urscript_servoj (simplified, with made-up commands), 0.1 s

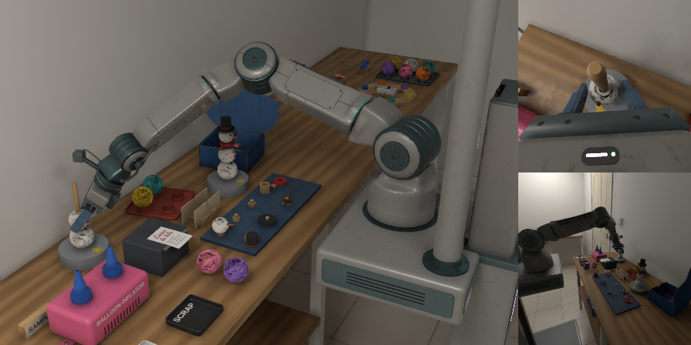R joints 9 70 49 77 92 -27 48, 764 255 106, 53 28 -80, 46 -89 -1, 58. Torso joints 590. Base. Camera -260 1284 952, 41 -79 -46, -89 -46 -1
servoj([0.1571, 1.2181, 0.8617, 1.3470, 1.6106, -0.4796, 0.8376])
rq_move(120)
set_torso([0.590])
set_base([0.000, 0.000, 0.0000])

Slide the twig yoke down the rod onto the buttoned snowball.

servoj([0.1769, 1.1801, 0.8929, 1.3639, 1.6584, -0.5078, 0.7966])
set_base([0.000, 0.000, -0.0001])
